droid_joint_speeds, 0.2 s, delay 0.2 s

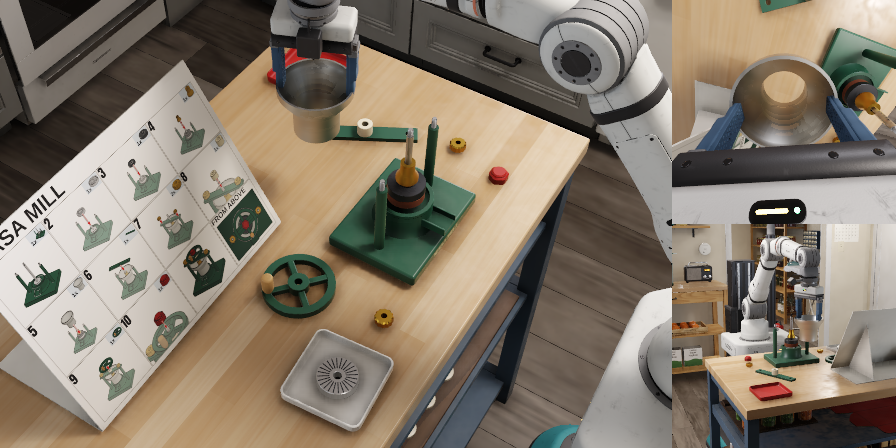R joints 2 35 63 0 83 -112, 691 -15 223, 0 1 -100, -94 -35 0, 91. Torso joints 442. Base. Camera 142 834 1116, 33 -55 -77, -86 -52 0

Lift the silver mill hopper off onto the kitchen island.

[0.00, 0.18, 0.22, 0.00, -0.37, -0.35, 0.08, 0.000, 0.000, 0.000, 0.00]
